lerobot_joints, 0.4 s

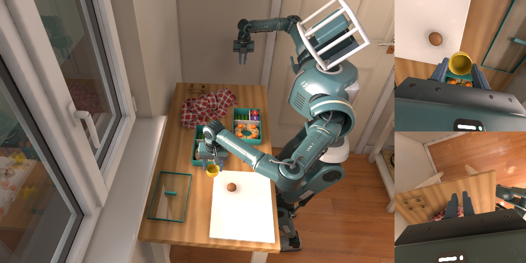R joints 120 84 -108 115 -82 100 -58, 359 -400 154, -1 -1 -100, -100 1 1, 13. L joints 87 59 -82 96 -91 96 -54, 479 326 107, 1 1 -100, 100 -1 1, 54. Torso joints 416. Base. Camera 438 1136 1099, 9 -71 -70, -100 -10 -3
{"right_j1.pos": 119.8, "right_j2.pos": 84.2, "right_j3.pos": -108.0, "right_j4.pos": 115.2, "right_j5.pos": -82.4, "right_j6.pos": 99.8, "right_j7.pos": -58.1, "right_grip.pos": 11, "left_j1.pos": 87.3, "left_j2.pos": 59.2, "left_j3.pos": -81.9, "left_j4.pos": 95.7, "left_j5.pos": -91.4, "left_j6.pos": 95.9, "left_j7.pos": -54.1, "left_grip.pos": 49, "t1.pos": 415.6, "forward.pos": 0.0, "left.pos": 0.0, "turn_left.pos": 0.0}

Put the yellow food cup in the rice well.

{"right_j1.pos": 120.1, "right_j2.pos": 84.1, "right_j3.pos": -107.8, "right_j4.pos": 115.1, "right_j5.pos": -82.2, "right_j6.pos": 100.1, "right_j7.pos": -58.1, "right_grip.pos": 11, "left_j1.pos": 88.2, "left_j2.pos": 52.5, "left_j3.pos": -83.0, "left_j4.pos": 111.8, "left_j5.pos": -89.6, "left_j6.pos": 95.8, "left_j7.pos": -31.2, "left_grip.pos": 46, "t1.pos": 413.4, "forward.pos": 0.0, "left.pos": 0.0, "turn_left.pos": 0.0}
